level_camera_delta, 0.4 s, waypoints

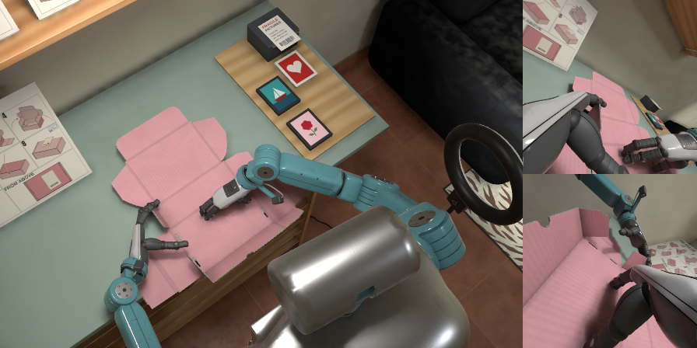R -59 1357 536, -5 100 4, -93 -3 -37, 96, tips 14 -13 121, 21 105 125, 8 106 125. L -195 1296 473, 81 21 55, 58 -15 -80, 96, tips 15 25 115, 21 -118 117, 5 -123 116. Base. Camera 2191, 2 90 43, 100 -3 0

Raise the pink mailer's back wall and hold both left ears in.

R503513501500500498492t499506501i500502500m499489502 L526485462501499489500t500492504i500510504m500508503 B500500500
